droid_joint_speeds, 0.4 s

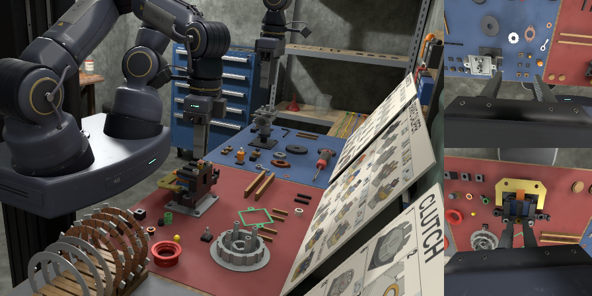R joints -87 74 -89 113 56 74 149, 361 -39 128, 1 -2 -100, -18 98 -2, 17. L joints 14 4 5 103 -21 71 -2, 380 332 224, 0 0 -100, 0 -100 0, 60. Torso joints 532. Base. Camera 687 -714 411, -36 87 -34, 91 40 8

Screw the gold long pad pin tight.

[0.04, -0.34, 0.29, 0.03, -0.26, -0.34, -1.56, 0.85, 0.00, 0.00, 0.00, -0.01, 0.00, 0.01, 0.00, 0.46, -0.003, 0.000, 0.000, 0.000]
